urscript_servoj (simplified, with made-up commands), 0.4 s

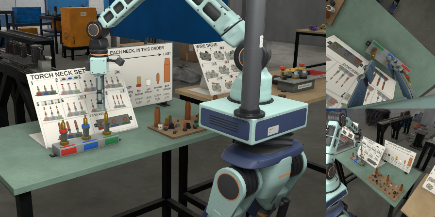R joints -31 41 -2 87 2 52 -25, 517 278 167, 1 0 -100, -81 59 0, 39. Torso joints 430. Base. Camera -822 1045 586, 75 -60 -28, -62 -78 0
servoj([-0.5449, 0.7149, -0.0383, 1.5181, 0.0312, 0.9019, -0.4419])
rq_move(183)
set_torso([0.430])
set_base([0.000, 0.000, 0.0000])

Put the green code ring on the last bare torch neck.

servoj([-0.3313, 0.5820, 0.0039, 1.7872, -0.0033, 0.7758, -0.7778])
set_base([0.000, 0.000, -0.0001])
